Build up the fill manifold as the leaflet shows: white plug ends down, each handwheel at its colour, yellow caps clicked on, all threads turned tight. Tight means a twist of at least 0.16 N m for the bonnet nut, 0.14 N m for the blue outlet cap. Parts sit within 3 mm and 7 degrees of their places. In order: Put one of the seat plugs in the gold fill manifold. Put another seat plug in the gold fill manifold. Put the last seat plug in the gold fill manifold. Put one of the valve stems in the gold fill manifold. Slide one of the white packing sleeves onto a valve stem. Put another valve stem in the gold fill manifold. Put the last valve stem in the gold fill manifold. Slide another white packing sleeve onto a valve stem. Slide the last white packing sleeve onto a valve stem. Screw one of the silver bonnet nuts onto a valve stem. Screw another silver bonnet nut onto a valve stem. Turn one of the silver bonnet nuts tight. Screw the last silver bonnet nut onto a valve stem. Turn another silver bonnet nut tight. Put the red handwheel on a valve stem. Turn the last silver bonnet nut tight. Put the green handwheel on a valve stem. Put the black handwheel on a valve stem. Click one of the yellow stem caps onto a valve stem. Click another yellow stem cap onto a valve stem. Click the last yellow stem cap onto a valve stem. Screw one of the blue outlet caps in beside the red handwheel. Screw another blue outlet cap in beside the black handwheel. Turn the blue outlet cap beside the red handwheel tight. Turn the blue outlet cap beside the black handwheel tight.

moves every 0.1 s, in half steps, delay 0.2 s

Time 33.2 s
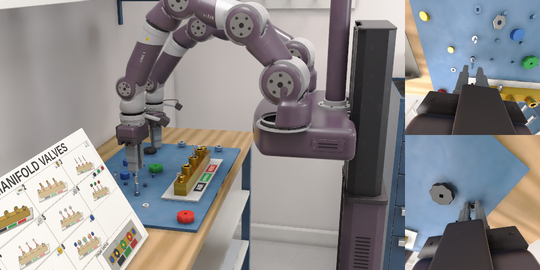C517 R455646678500600500455500589015e501539659 L450627574499600500533500594020e489513559

L502524499
L502532499
L501538497
L501536497
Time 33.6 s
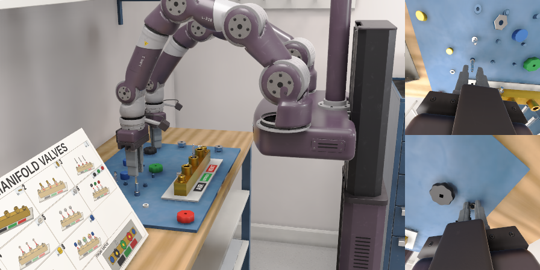C517 R455646678499600500455500589015e501539659 L450631574499600500533500594020e488516560

L502528499
L502518499
hold
L502500499
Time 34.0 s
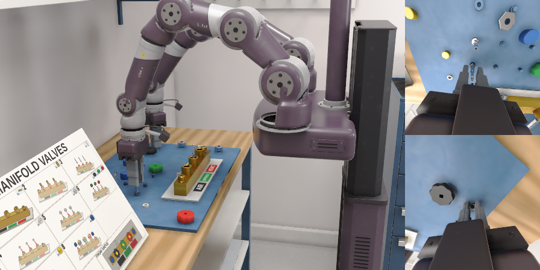C517 R455646678500600500455500589015e501539659 L450639574499600500533500594020e485521561

hold
L502498499500502500480
L501498497
hold
hold
